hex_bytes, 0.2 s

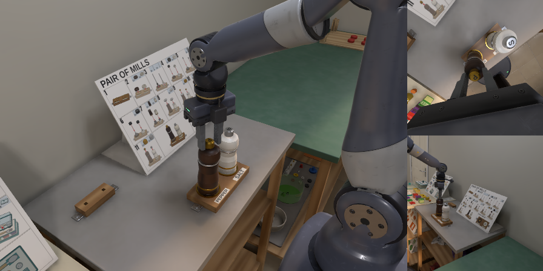R 17 465 631, 1 100 0, 85 -1 53, 35. Base. Camera 648, 0 58 82, 100 -1 0

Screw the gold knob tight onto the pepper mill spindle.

7F88038057FB7FD7DCADE800800800
